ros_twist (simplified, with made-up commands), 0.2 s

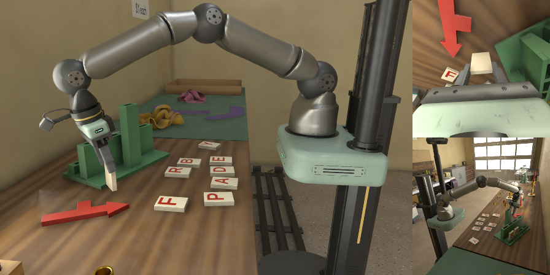R 594 297 88, -19 -17 -97, 66 -75 1, 49. Base. Camera 275 971 374, 10 -95 -30, -99 -11 0

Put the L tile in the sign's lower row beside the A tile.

twist: {linear: {x: 0.048, y: -0.077, z: 0.196}, angular: {x: 0.20, y: -0.33, z: 1.05}}
gripper: {position: 0.039}
cmd_vel: {linear: {x: 0.000, y: 0.000}, angular: {z: 0.00}}
